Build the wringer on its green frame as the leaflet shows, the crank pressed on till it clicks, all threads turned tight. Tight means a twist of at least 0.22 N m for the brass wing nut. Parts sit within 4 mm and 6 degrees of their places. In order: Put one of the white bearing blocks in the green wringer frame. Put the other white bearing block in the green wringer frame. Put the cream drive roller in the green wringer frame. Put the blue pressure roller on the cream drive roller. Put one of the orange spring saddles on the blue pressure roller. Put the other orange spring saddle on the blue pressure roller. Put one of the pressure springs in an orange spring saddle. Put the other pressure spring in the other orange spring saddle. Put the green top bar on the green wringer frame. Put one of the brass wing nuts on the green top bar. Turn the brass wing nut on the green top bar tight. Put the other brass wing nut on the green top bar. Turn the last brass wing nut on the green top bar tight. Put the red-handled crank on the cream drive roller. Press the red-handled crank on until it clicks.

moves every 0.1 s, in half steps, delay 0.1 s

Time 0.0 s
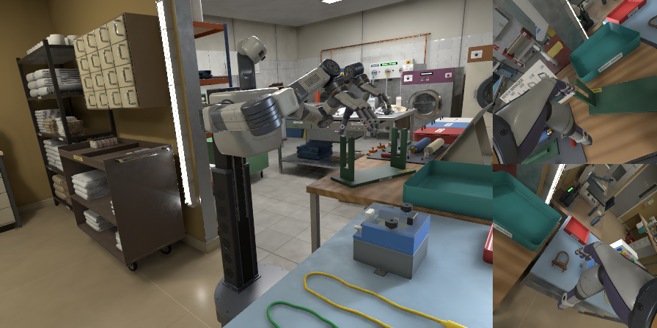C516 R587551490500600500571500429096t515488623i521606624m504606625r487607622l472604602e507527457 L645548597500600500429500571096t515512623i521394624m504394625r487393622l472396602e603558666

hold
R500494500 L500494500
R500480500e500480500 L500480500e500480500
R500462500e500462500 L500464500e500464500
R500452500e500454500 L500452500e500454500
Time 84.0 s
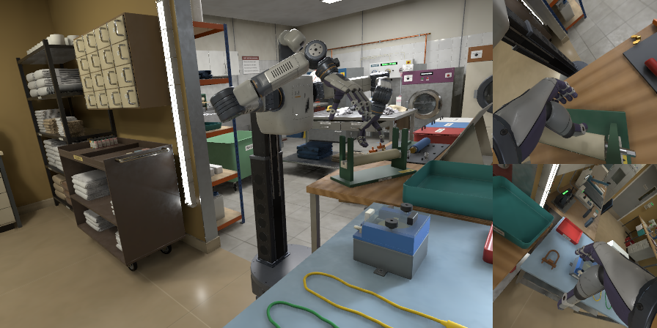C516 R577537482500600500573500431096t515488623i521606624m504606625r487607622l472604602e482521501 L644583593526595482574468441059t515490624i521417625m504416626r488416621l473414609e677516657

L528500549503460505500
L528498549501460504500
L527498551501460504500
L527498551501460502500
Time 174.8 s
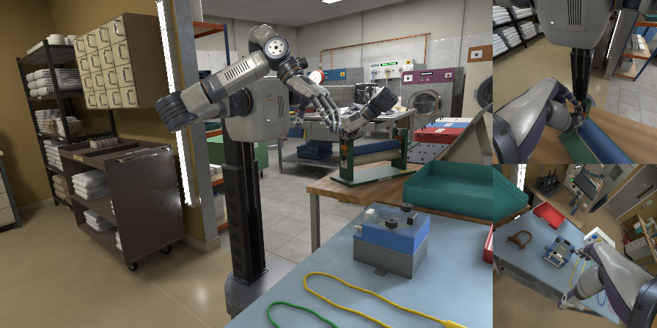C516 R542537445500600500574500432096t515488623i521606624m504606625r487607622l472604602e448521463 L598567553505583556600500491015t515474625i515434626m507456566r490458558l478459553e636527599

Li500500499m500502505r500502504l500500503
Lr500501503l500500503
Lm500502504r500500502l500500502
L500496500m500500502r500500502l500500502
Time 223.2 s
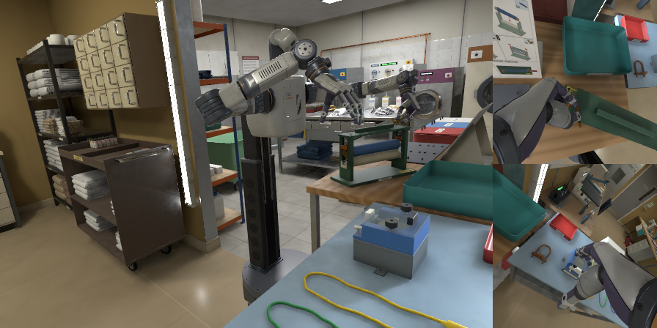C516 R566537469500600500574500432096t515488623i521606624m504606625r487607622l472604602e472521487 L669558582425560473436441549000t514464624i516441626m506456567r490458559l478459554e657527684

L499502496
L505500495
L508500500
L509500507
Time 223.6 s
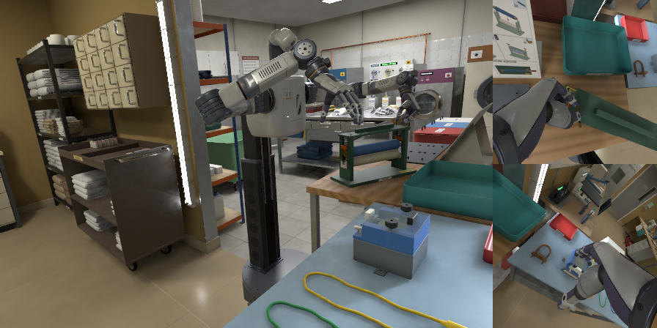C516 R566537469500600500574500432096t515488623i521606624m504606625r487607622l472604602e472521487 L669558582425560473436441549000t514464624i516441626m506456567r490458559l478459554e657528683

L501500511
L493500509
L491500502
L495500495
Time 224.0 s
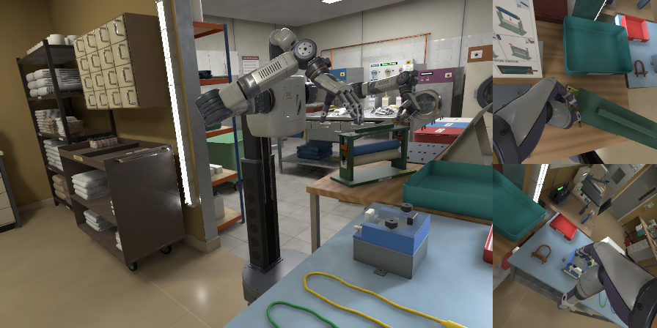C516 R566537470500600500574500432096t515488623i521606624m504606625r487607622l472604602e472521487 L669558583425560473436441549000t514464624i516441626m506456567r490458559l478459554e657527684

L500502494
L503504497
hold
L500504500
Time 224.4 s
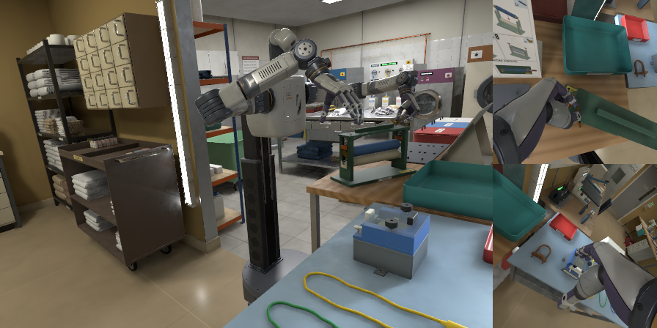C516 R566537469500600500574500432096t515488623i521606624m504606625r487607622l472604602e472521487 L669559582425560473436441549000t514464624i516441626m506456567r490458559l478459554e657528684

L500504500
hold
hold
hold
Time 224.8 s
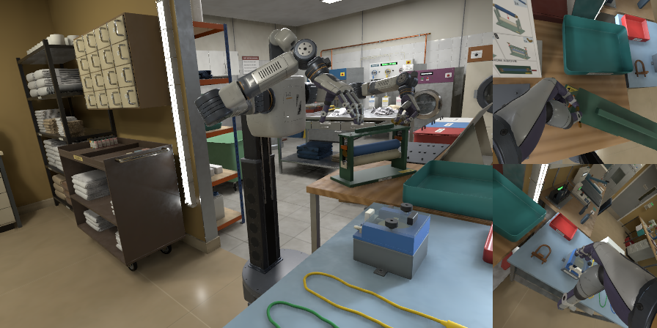C516 R566537469500600500574500432096t515488623i521606624m504606625r487607622l472604602e472521487 L669559582425560473436441549000t514464624i516442626m506456567r490458559l478459554e657528684

L503498497
L505496495
L505496495
Lt502493498i501505498
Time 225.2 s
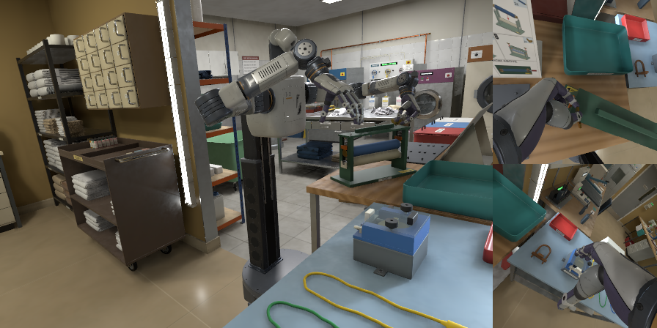C516 R566537470500600500574500432096t515488623i521606624m504606625r487607622l472604602e472521487 L669559582425560473436441549001t514465624i516442625m506456567r490458559l478459554e657528683

Li501504498
Lt502492498i501505498m500500499
Lt501494499i501504499r500500499l500500499
Lt500496499
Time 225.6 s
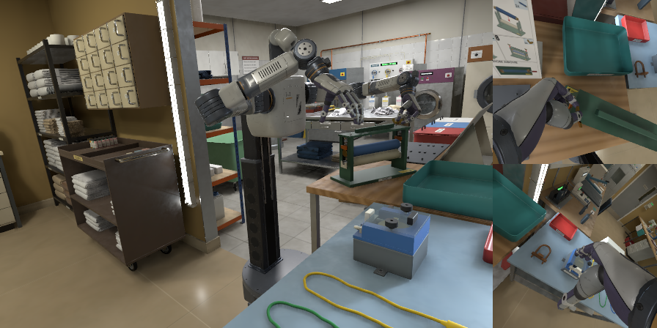C516 R566537469500600500574500432096t515488623i521606624m504606625r487607622l472604602e472521487 L670559582425560473436441549000t515464624i516442625m506456567r490458559l478459554e657528683

Ll501500500
Lm500500501r500500501
hold
hold
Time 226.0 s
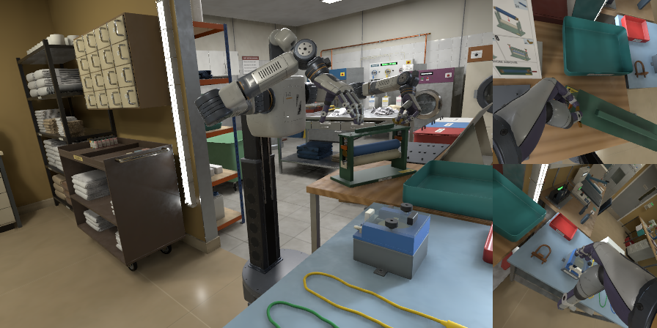C516 R566537469500600500574500432096t515488623i521606624m504606625r487607622l472604602e472521487 L670559582425560473436441549000t515464624i516441625m506456566r490458559l479459553e657528683

L500488500
L500476500
L500478500
hold
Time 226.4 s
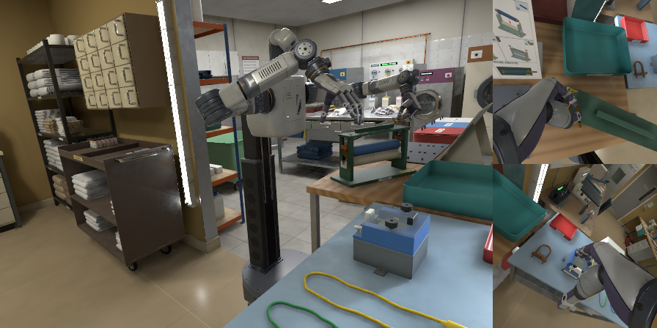C516 R566537469500600500574500432096t515488623i521606624m504606625r487607622l472604602e472521487 L670556582425560473436441549000t514464624i516441625m506456567r490458559l479459553e657527683

hold
hold
L499506502504500501500
L497510503506498502500
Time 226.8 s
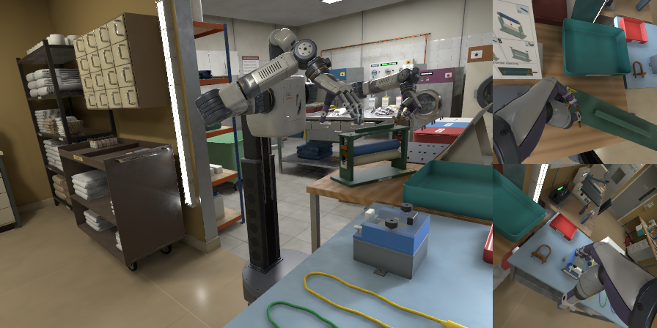C516 R566537469500600500574500432096t515488623i521606624m504606625r487607622l472604602e472521487 L670555582425560473436441549000t514464624i516441625m506456567r490458559l479459553e657527682

L497512503
L499510502
L501508502
L500506500t502496499
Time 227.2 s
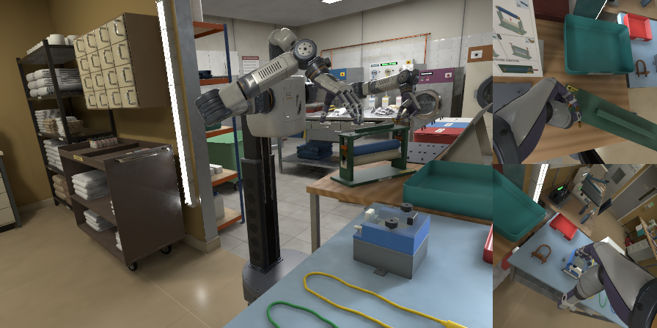C516 R566537469500600500574500432096t515488623i521606624m504606625r487607622l472604602e472521487 L669558582424560474436440547000t514464624i516441625m506456567r490458559l479459553e657527682

L496504499
L493500496
L499500496
L505500495
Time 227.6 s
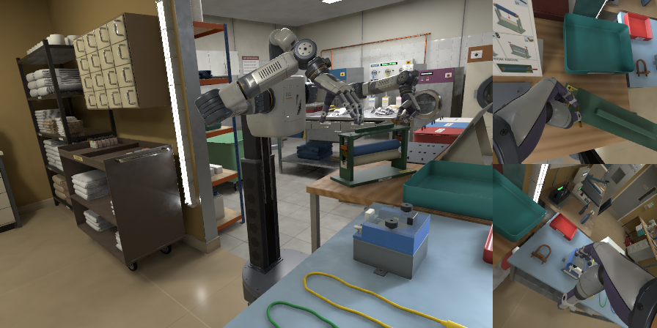C516 R566537469500600500574500432096t515488623i521606624m504606625r487607622l472604602e472521487 L669558582424560474436440547000t515464624i516441625m506456567r490458559l479459553e657528683

L510500501e504492495
Re498496501 L509500507
L502498509
L495498509
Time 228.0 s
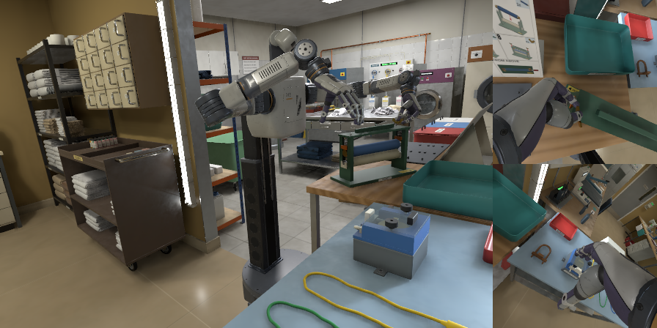C516 R566537469500600500574500432096t515488623i521606624m504606625r487607622l472604602e472522487 L670558582424560474436440547000t515464624i516441625m506456567r490458559l479459553e658527682

L491502504
L495502496
hold
L503504497
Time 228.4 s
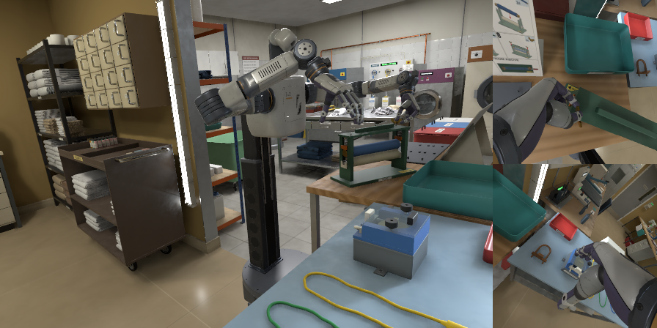C516 R566537470500600500574500432096t515488623i521606624m504606625r487607622l472604602e471521487 L669558583424560474436440547000t515464624i516441625m506456567r490458559l479459553e657526683

L502504499
L502506501
hold
hold
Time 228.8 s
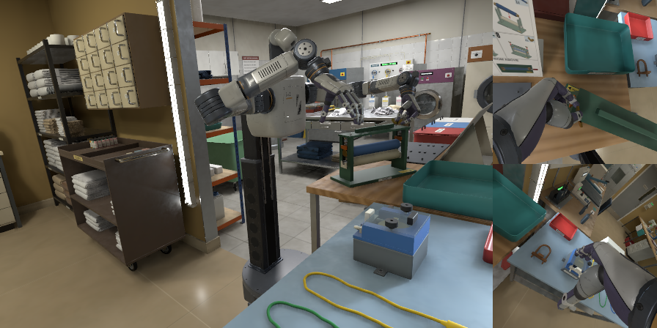C516 R566537470500600500574500432096t515488623i521606624m504606625r487607622l472604602e471521487 L669559582424560474436440547001t515464624i516441625m506456567r490458559l479459553e657526683

hold
L503498497
L506496493
hold
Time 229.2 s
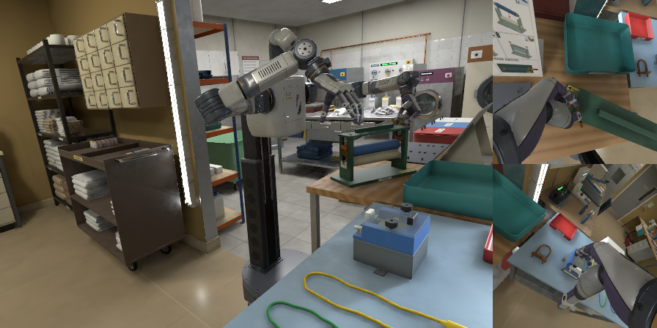C516 R566537470500600500574500432096t515488623i521606624m504606625r487607622l472604602e471521487 L670559582424560474436439547001t515465624i516442625m506456567r490458559l479459553e657526683

Lt500493498
Lt500495498i500504499
hold
hold
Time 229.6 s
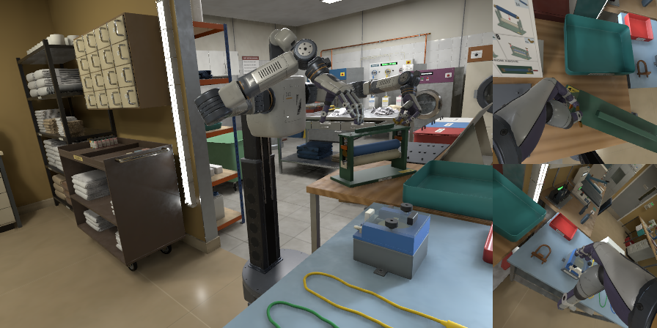C516 R566537469500600500574500432096t515488623i521606624m504606625r487607622l472604602e471521487 L670559582424560474436440547000t515464624i516441626m506456567r490458559l479459553e658526682

L502486501
L502476501
L500478500
hold
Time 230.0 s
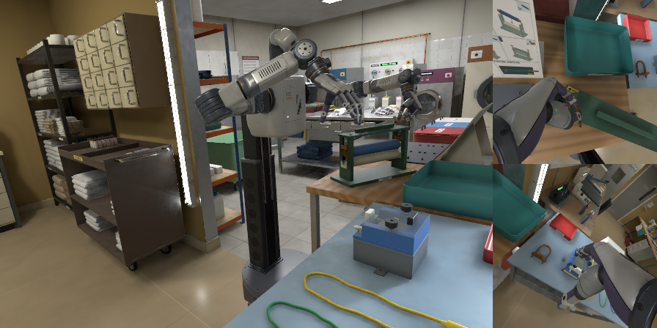C516 R566537469500600500574500432096t515488623i521606624m504606625r487607622l472604602e471521487 L670556582424560474436440547000t515464624i516441626m507456567r490458559l479459553e658526682

hold
hold
L498504501498502499500
L493506502496502499500
L491506504495502496500
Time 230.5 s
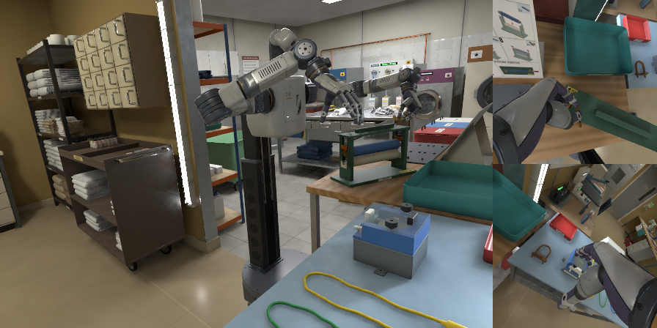C516 R566537469500600500574500432096t515488623i521606624m504606625r487607622l472604602e471521487 L670556582424560474436440548000t515464624i516441626m507456567r490458559l479459553e658526682

L490506506495502496500
L493508504
L498508501
L500508500
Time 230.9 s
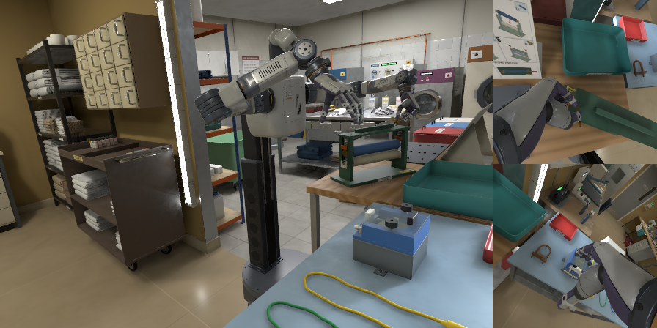C516 R566537470500600500574500432096t515488623i521606624m504606625r487607622l472604602e471521487 L668557583425561473435443550000t515464624i516441626m507456567r490458559l479459553e657526684

L500506500
L496504499
L495500496
L499500496
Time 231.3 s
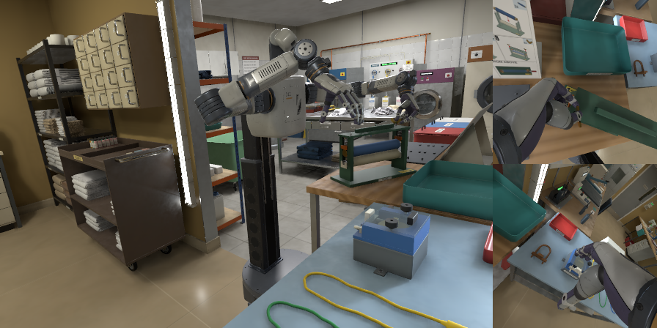C516 R566537469500600500574500432096t515488623i521606624m504606625r487607622l472604602e471521487 L668558582425561473435443550000t515464624i516441626m507456567r490458559l479459553e657526684

L505500495
L509500498
L509500505
L502500509
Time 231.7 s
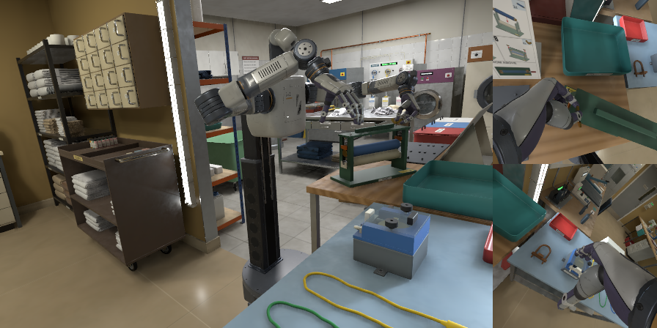C516 R566537469500600500574500432096t515488623i521606624m504606625r487607622l472604602e471521487 L669558582425561473435443550000t515464624i516441626m507456567r490458559l479459553e657527684

L495500511
L493500504
L495500496
L498502493
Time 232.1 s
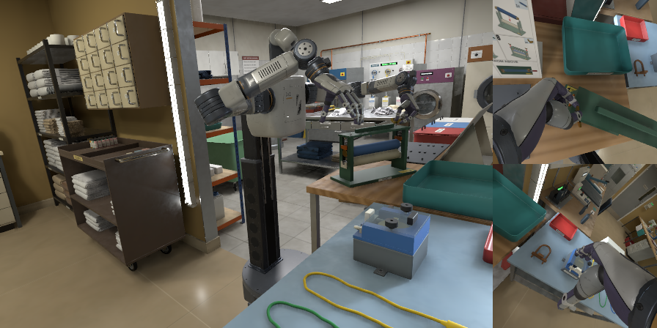C516 R566537470500600500574500432096t515488623i521606624m504606625r487607622l472604602e471521487 L668558583425561473435443550000t515464624i516441626m507456567r490458559l479459553e656527685

L501504496
L502506499
L502506501
Lt499495499i501505498
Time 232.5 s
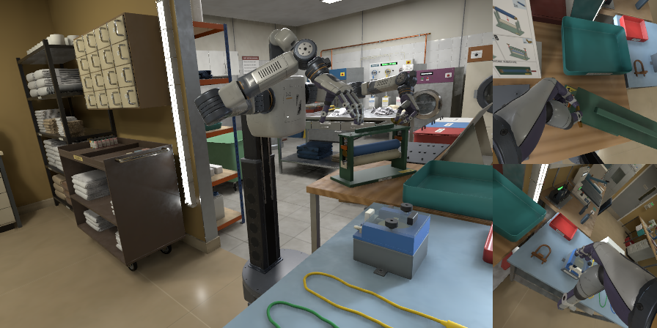C516 R566537469500600500574500432096t515488623i521606624m504606625r487607622l472604602e471521487 L668559582425561473435443550001t515464624i516442625m507456567r490458559l479459553e657527684

Lt498494499i501506498m500500499r500500499
Lt498492498i501507498l500500499
Li501507498m500500498r500499498
Lt498490497i501508497m500499497l500499498
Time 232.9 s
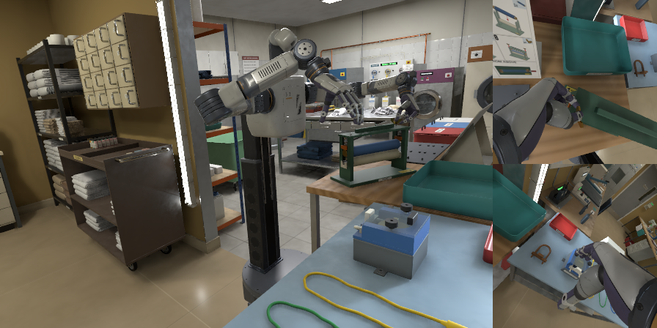C516 R566537469500600500574500432096t515488623i521606624m504606625r487607622l472604602e471521487 L668559582425560473436443550000t516465624i516443625m507456566r490458559l479459553e657527684

L502502499t498489497i501509497r500499498
L504502495
L506500493t499489496
hold
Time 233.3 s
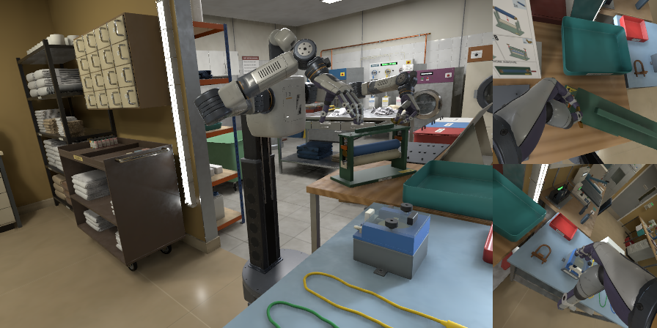C516 R566537470500600500574500432096t515488623i521606624m504606625r487607622l472604602e471521487 L669559582425560473436442550001t515465624i516443625m507455563r490457557l478458551e657527684

Lt501493498i501506498
Lt502491498i501507498
Lt502489497i501508497
L502498499t502492498i501505498
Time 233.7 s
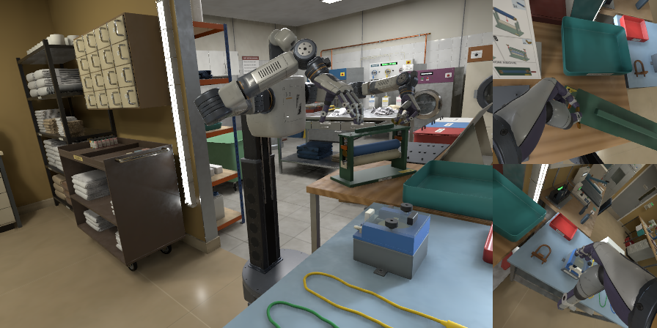C516 R566537470500600500574500432096t515488623i521606624m504606625r487607622l472604602e471521487 L669559582425561473436442550001t513465624i516443625m507455563r490457556l478458551e657527683

L501486498t502491497i501506498
L501474498t502490497i501507498
L501478498t502489497i501509497
Lt501494498i501506498
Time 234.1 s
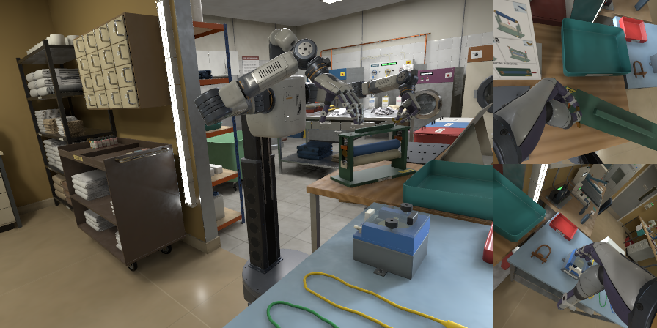C516 R566537470500600500574500432096t515488623i521606624m504606625r487607622l472604602e471521487 L669557581425561473435443550000t514464624i516442625m507455563r490457556l478458551e657526683

Lt501496499i501504499m500501501r499500500l500500501
Lm500501502r500501501l500501501
Lr500501502l500501502
L499502502499498502500m500500502
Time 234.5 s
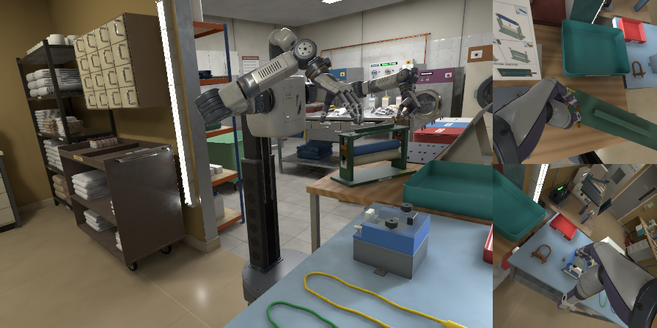C516 R566537470500600500574500432096t515488623i521606624m504606625r487607622l472604602e471521487 L669555581425561473435443550000t514464624i516442626m507455564r490458557l478459552e657526683

L501506504500494506500
L500508506502492509500
L500510508501490511500
L500508506502492509500
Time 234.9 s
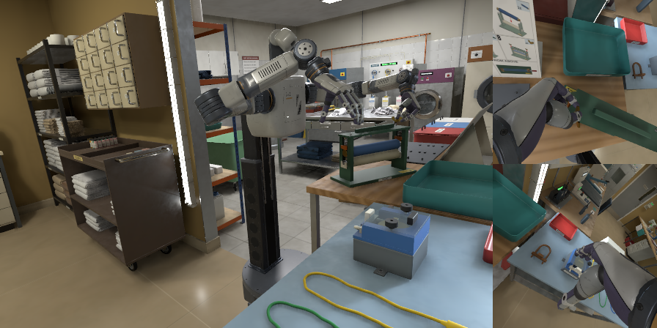C516 R566537469500600500574500432096t515488623i521606624m504606625r487607622l472604602e471521487 L669556582424558471436440548000t514464624i516442626m507456566r490458559l478459553e657527684

L501508502
L500506500
L500508500
L498506499
